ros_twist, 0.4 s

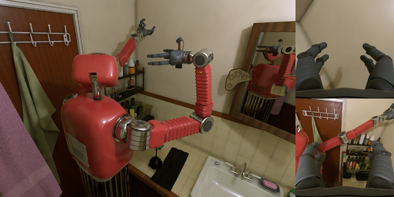R 323 -126 1002, 3 100 -7, 99 -2 11, 126, tips 18 -74 147, 18 74 147, -18 74 147, -18 -74 147. L 813 303 1187, 87 7 49, 37 -76 -54, 90, tips 18 53 147, 18 -53 147, -18 -53 147, -18 53 147. Camera -362 -559 1106, 74 54 -39, 59 -80 2

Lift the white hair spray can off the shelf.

right_twist: {linear: {x: 0.000, y: 0.000, z: 0.000}, angular: {x: 0.00, y: 0.00, z: 0.00}}
right_gripper: {position: 0.126}
right_thumb: {thumb_x: 0.000, thumb_y: 0.000, thumb_z: 0.000}
right_index: {index_x: 0.000, index_y: 0.000, index_z: 0.000}
right_middle: {middle_x: 0.000, middle_y: 0.000, middle_z: 0.000}
right_ring: {ring_x: 0.000, ring_y: 0.000, ring_z: 0.000}
left_twist: {linear: {x: 0.047, y: -0.116, z: -0.114}, angular: {x: 0.16, y: 0.41, z: -0.35}}
left_gripper: {position: 0.090}
left_thumb: {thumb_x: 0.000, thumb_y: 0.000, thumb_z: 0.000}
left_index: {index_x: 0.000, index_y: 0.000, index_z: 0.000}
left_middle: {middle_x: 0.000, middle_y: 0.000, middle_z: 0.000}
left_ring: {ring_x: 0.000, ring_y: 0.000, ring_z: 0.000}
